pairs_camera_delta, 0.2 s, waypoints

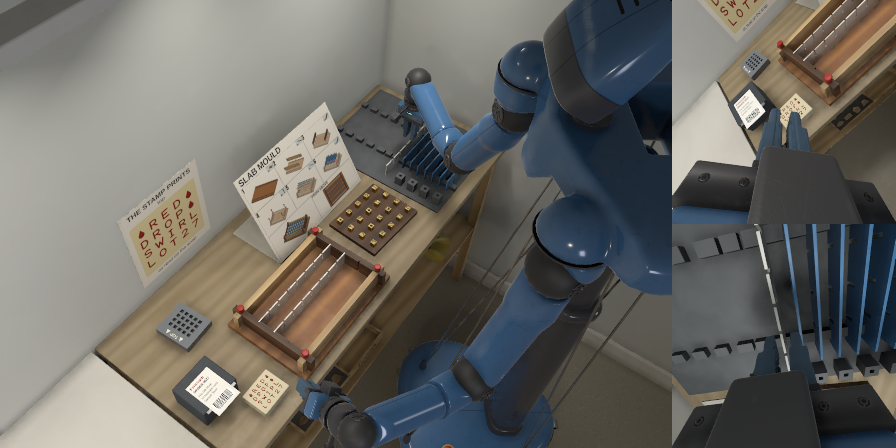R 246 -300 2114, -2 62 78, 81 47 -35, 16. L -68 359 1405, -48 -18 85, 82 25 52, 10. Base. Camera 1580, 2 -62 -79

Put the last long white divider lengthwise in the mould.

R: position x=+15 y=-16 z=+20 rotation rx=+0.4 ry=+0.2 rz=-0.2 | L: position x=+1 y=+0 z=+0 | base forward=+0 left=+0 turn_left=+0.0
